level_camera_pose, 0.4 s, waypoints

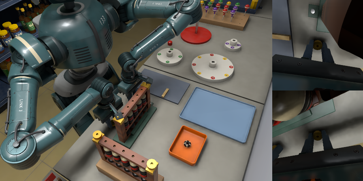R -157 724 515, 1 100 1, -66 1 -75, 24. L -75 724 640, 0 100 0, -60 0 -80, 24. Base. Camera 744, -6 72 69, 100 8 0
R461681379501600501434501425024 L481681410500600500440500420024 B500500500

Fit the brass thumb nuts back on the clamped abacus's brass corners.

R463643374501600500471501404012 L482648410500600500482500402012
